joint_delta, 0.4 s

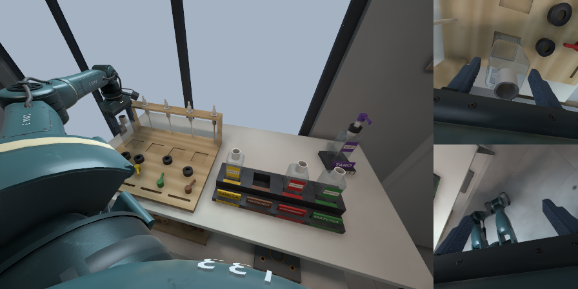R joints 141 74 -111 114 -66 110 -118, 339 -351 1151, 0 0 -100, -34 -94 0, 110. L joints 87 84 -95 44 -84 84 -106, 314 744 931, 0 0 -100, -91 -41 0, 76. Torso joints 398. Base. Head 39 40. Camera 95 54 1335, 59 48 -65, 64 -77 0

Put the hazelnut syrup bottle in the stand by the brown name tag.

L482497494498517481499500
